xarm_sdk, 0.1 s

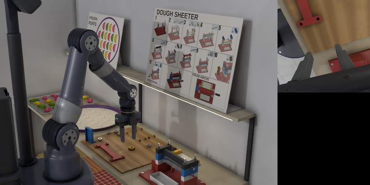R 394 118 938, 1 -1 -100, 99 13 0, 49. Base. Camera -227 -1352 1669, 40 87 -31, 91 -42 0
arm.set_servo_cartesian([393.7, 118.2, 938.2, 179.8, 0.8, 97.7])
arm.set_gripper_position(376)
base.move(0.0, 0.0, 0.0)

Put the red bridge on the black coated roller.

arm.set_servo_cartesian([370.7, 172.1, 922.6, 179.8, 0.1, 97.4])
base.move(0.0, 0.1, 0.0)
